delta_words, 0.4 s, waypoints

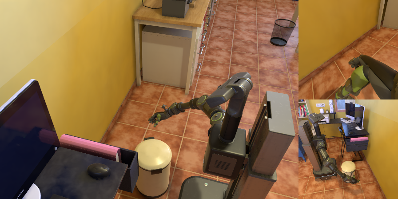R 27 1353 1292, -62 58 -54, -35 41 84, 83, tips 16 -2 113, 25 100 110, 7 102 114, -11 102 110, -29 98 91. Camera 1730, 0 66 75, 100 0 0

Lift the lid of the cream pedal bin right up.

R right 11 down 63 near 23 tipaway 0
